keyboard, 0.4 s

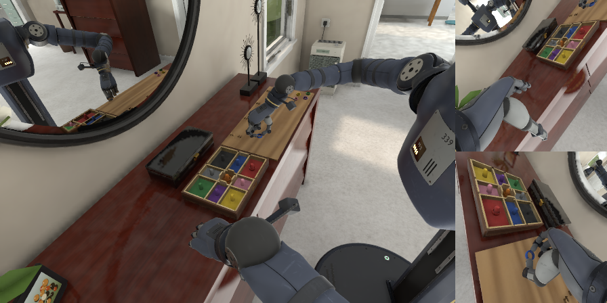R 72 624 807, 0 100 0, -97 1 -23, 9, tips 18 30 107, 18 63 108, 6 45 65, -10 43 57, -22 42 52. L -50 510 262, 0 100 0, 64 0 -77, 96, tips 15 12 123, 21 -106 124, 4 -106 125, -13 -107 122, -28 -104 102. Base. Camera 1461, -6 65 76, 100 9 0

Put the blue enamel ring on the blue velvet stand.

R> a47 s59 q17 x9
